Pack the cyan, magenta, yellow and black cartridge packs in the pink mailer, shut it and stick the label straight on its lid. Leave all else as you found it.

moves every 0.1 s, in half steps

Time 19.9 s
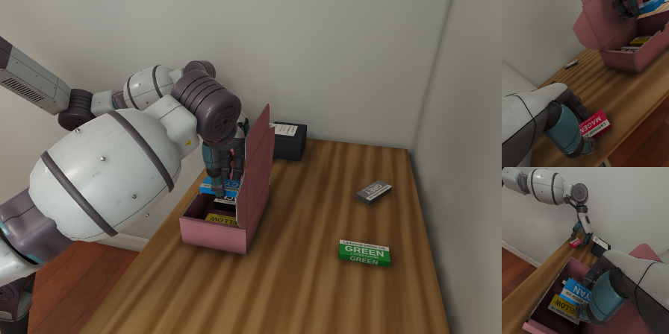C531 R487600403501600503525497597037t522526653i530583655m506583654e400578307 L485627492502600499411502546037t522474653i530417655m506418655e355606517

R496548502e489514498 L501472499
R496568502 L503436497499502499500
R497570500 L503406494500508500500
R497572500 L506400484500526500500e552462517
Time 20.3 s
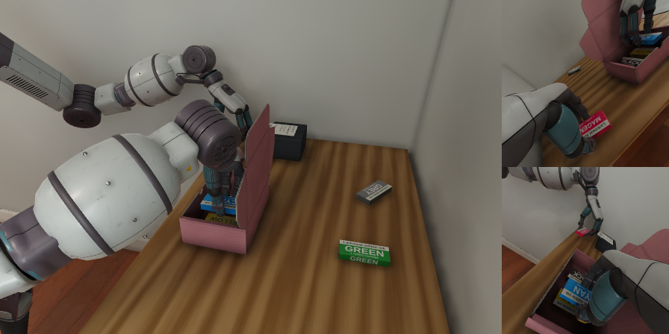C531 R486614404500600503525497597037t522526653i530583655m506583654e397582308 L486613491503600499413503550037t522474653i530417655m506417655e358603519

R499562501 L513410471500544500500e567458510
R500548500 L517430464499554501500
R500532500 L518442460499558501500
L518454457499560501500
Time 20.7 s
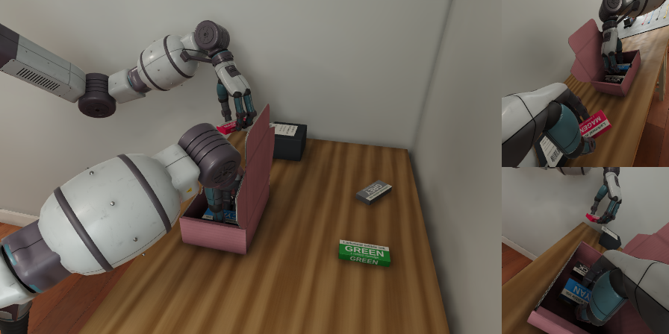C531 R486622404500600503525497597037t522526653i530583655m506583654e395586309 L489599484502600498438503578037t522474653i530416655m506417655e372594521

R499506499 L519458455500560500500
L519466452499558501500
L522474447499558501500
L526488442499558501500
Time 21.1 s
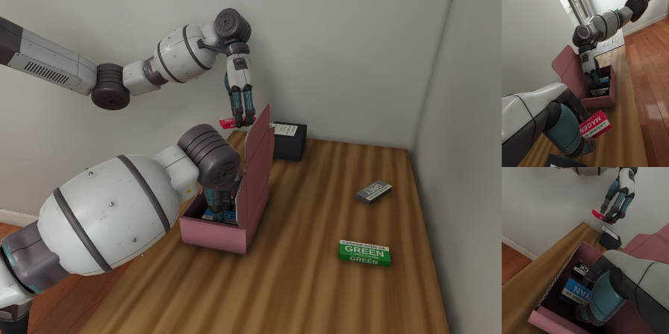C531 R486622404501600503525497597037t522526653i530583655m506584654e395586309 L492592474501600498475503597037t522474653i530417655m506417655e387585516

L527500435500558500500
L529518426500558500500e571454454
L529530424500556500500e567452453
L527532435501546501500e556456459
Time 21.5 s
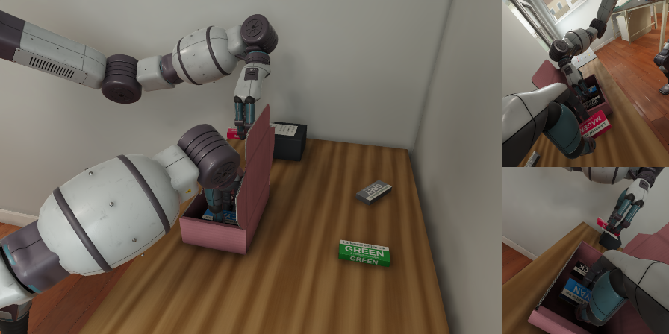C531 R486622404501600503525497597037t522526653i530583655m506584654e395586309 L498596459500600497515503599037t522474653i530416655m506417655e402576506

L519530450500532500500e541468470
R500502500 L512518475500516500500e521480489
L504506493
hold
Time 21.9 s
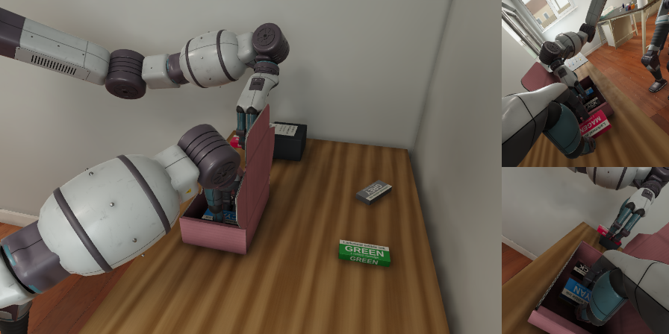C531 R486622404501600503525497597037t522526653i530583655m506584654e395586309 L500599455499600498526503597037t522474653i530416655m506417655e407571502

hold
R500500500t501508499i500495499m500498500
R500498500t500503500i500498500m500499500 Lt501489498i499506498
R500496500t500499500i500501500m500501500
R500494500
